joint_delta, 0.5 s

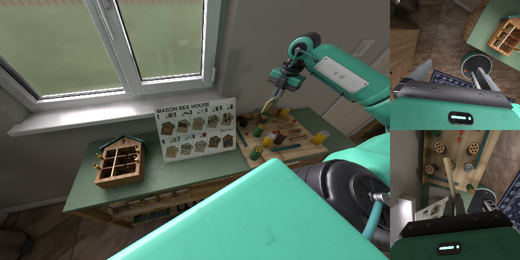R joints 107 99 -89 112 -87 106 -85, 385 -586 314, 2 -1 -100, -99 -16 -2, 5. L joints -12 119 22 97 119 -94 17, 491 505 443, 0 0 -100, 0 -100 0, 110. Torso joints 646. Base. Head -28 48. Camera 122 -38 656, 59 -32 -74, -48 -88 0

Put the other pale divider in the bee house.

R466391522598547466594495 B500500500
